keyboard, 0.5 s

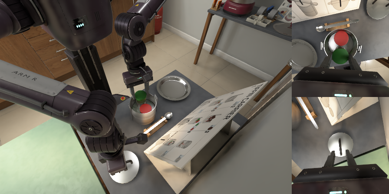R -103 522 132, 1 100 0, 32 0 -95, 34. L -38 484 399, 5 99 -11, -92 0 -38, 52. Camera 612, -2 78 62, 100 3 0

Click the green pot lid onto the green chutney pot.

R> d1 L> f3 x10
